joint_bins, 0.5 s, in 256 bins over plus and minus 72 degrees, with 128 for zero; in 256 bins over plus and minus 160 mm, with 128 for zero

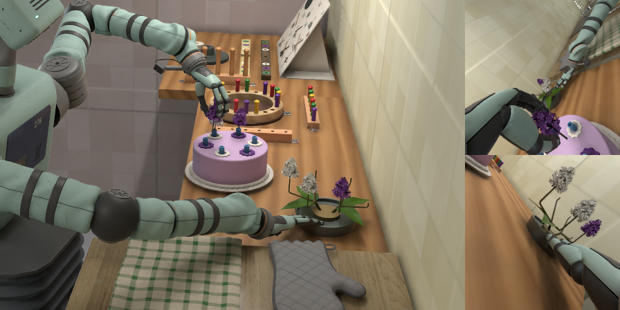R joints 89 15 -84 54 -130 23 -151, 650 139 -19, 25 25 -94, 65 67 35, 25, tips 47 87 62, 22 120 81, 4 129 85. L joints 103 130 -94 128 131 -40 -10, 409 382 179, 23 -13 -97, -85 46 -26, 33, tips 13 -17 104, 20 -63 105, 5 -62 105. Torso joints 203. Base. Camera 837 -1318 857, -20 89 -41, 97 23 4

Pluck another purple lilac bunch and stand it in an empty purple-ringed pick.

128 128 128 128 128 128 128 70 128 128 128 128 129 128 128 127 129 128 134 123 131 131 129 119 56 128 128 128 128 128 128 128 128 128 128 128 128 128
